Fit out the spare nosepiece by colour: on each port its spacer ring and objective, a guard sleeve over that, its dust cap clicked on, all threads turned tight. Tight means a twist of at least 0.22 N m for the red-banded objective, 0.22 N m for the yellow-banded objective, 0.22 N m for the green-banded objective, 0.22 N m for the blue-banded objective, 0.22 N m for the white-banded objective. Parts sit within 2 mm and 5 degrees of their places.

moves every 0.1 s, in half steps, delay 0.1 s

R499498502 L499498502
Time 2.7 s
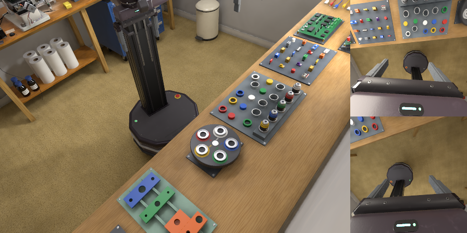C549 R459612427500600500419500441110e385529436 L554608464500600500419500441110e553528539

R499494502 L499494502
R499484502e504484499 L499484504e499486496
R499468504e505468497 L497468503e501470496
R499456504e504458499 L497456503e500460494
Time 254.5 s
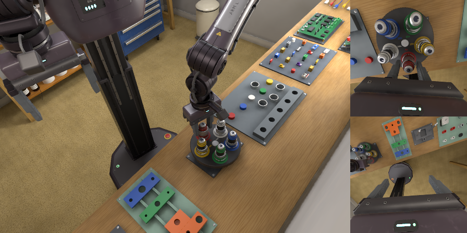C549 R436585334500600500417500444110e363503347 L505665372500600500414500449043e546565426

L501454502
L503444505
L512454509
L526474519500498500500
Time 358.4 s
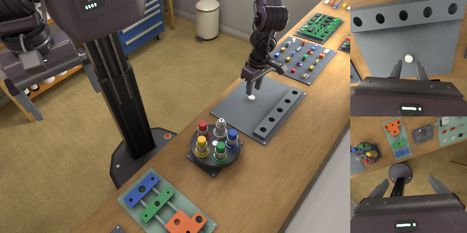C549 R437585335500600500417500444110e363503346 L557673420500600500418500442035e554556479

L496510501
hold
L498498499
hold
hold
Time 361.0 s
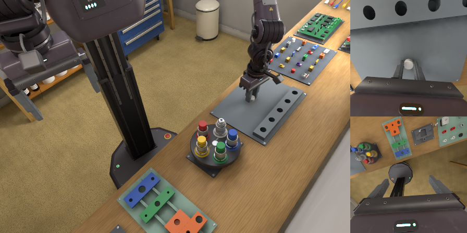C549 R437585335500600500417500444110e363503346 L557682420500600500419500442024e554560474

hold
L497490497
L491478494
L482452483
L473430470
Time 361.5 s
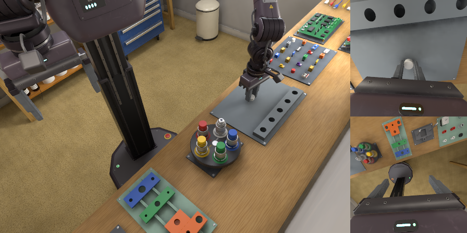C549 R437585335500600500417500444110e363503346 L556679419500600500419500442024e554560475

L464422457e505480483
L456424449e507478467
L453428446
L449432443
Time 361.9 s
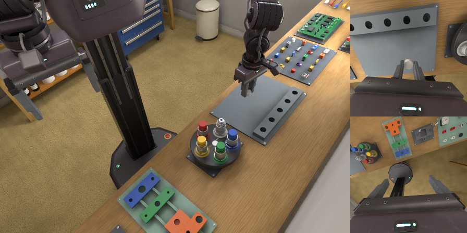C549 R437585335500600500417500444110e363503346 L548662409500600500419500442024e555555473

L447444436
L442458432
L440474430
L442488430e493496411
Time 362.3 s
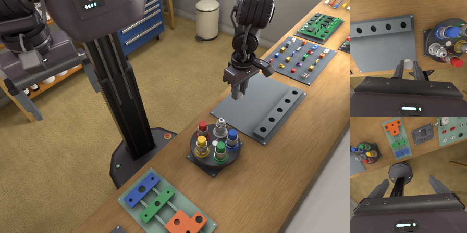C549 R437585335500600500417500444110e363503346 L536651394500600500419500442024e556553461

L447498438
L453498446
L460498456
L470500467
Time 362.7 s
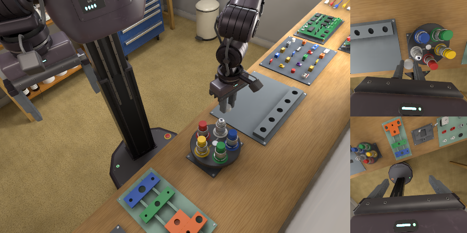C549 R437585334500600500417500444110e363503347 L525650380500600500419500442024e554553443

L479500478
L487498486
L493498494
L498502499
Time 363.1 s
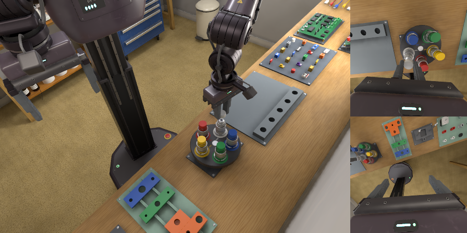C549 R436585334500600500417500444110e363503347 L521650375500600500419500442024e552554436

L499512502
L499520504
L498518501
L498512501
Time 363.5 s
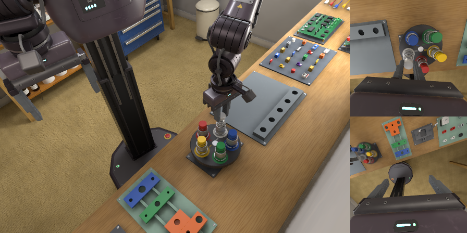C549 R437585335500600500417500444110e363503347 L520653375500600500419500442024e551556436

L499506502
hold
hold
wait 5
L501502504
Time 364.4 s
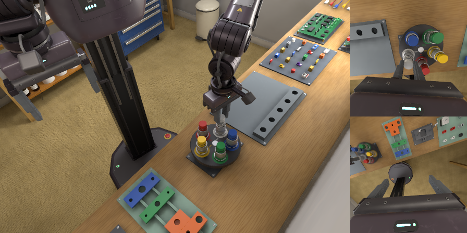C549 R437585334500600500417500444110e363503347 L520655375500600500419500442024e551557435

L500506506
L499512504
L499514502
L499512502
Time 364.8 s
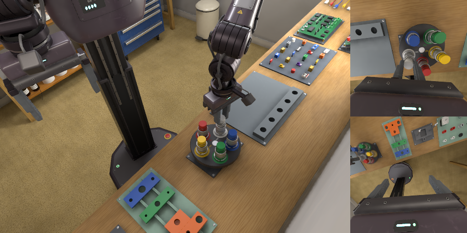C549 R437585335500600500417500444110e363503347 L521657375500600500419500442024e551557436

L499512504
L499508504
L499510504
L499512504
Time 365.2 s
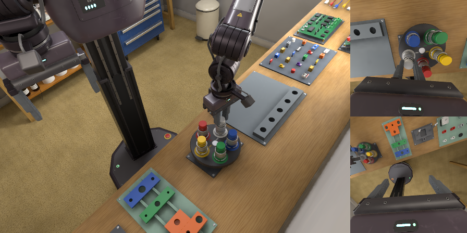C549 R436585335500600500417500444110e363503347 L521658375500600499419500442024e551558435

L499516504
L499518504e496500491
L499520504e496500491
Le497508495
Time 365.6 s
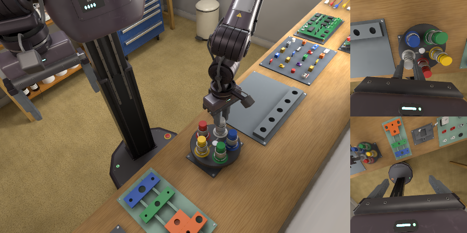C549 R436585335500600500417500444110e363503346 L521658375500600499419500442024e551558435

hold
hold
L499510504
L499504504
L499500504
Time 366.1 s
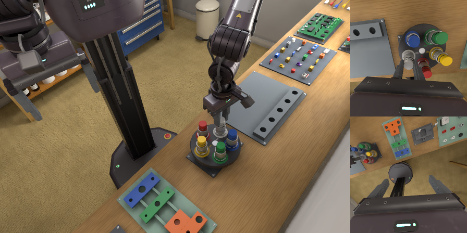C549 R436585335500600500417500444110e363503346 L521659375500600499419500442024e551558434

L499496504500500500511
hold
hold
hold
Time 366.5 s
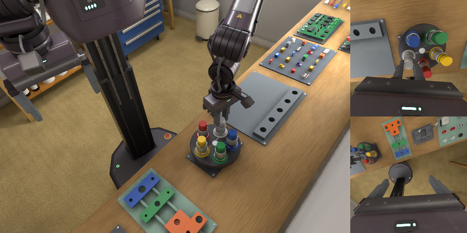C549 R437585334500600500417500444110e363503347 L521659375500600500418500442024e551558435

hold
hold
hold
hold
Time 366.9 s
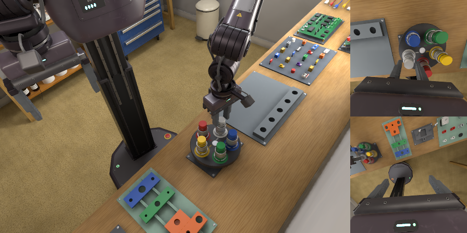C549 R436585335500600500417500444110e363503347 L521658375500600500419500442035e551558435

hold
hold
L499490502
L499474502
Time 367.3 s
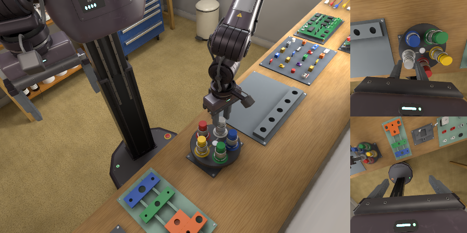C549 R437585335500600500417500444110e363503347 L521658375500600500418500442035e551558435

L498446501
L496422499500500500540
Re505500497 L493410488500500500540e498448491
L488408476502500501540e488424474
